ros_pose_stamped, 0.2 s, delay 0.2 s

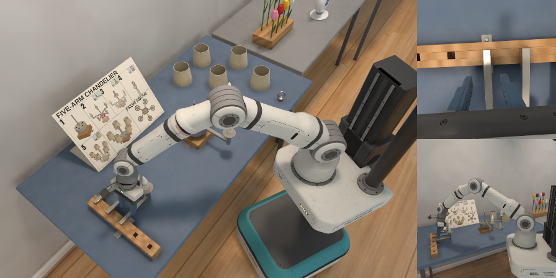R 734 -167 98, 24 14 -96, 49 -87 -1, 42. Base. Camera 676 426 1157, -25 -56 -79, -90 43 -2
pose: {position: {x: 0.7341, y: -0.1670, z: 0.0983}, orientation: {x: -0.958, y: -0.250, z: -0.133, w: 0.040}}
gripper: {position: 0.0416}
base: {forward: 0.0000, left: 0.0000, turn_left: 0.000}

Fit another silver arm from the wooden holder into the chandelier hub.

pose: {position: {x: 0.7333, y: -0.1672, z: 0.0910}, orientation: {x: -0.962, y: -0.234, z: -0.134, w: 0.033}}
